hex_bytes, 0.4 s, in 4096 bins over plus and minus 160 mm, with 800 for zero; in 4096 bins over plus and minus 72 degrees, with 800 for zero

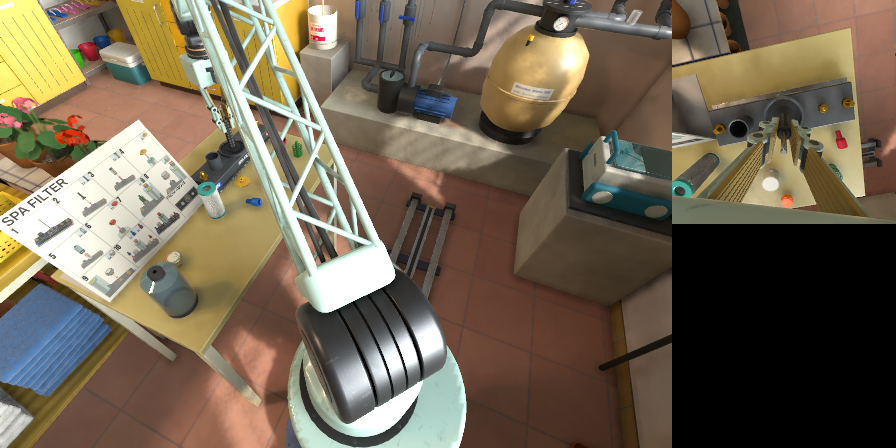R -393 666 992, 1 100 0, 69 0 73, 21. Base. Camera 1623, 0 78 62, 100 0 0

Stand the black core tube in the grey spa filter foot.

7FA7FE862800800800E75800800800
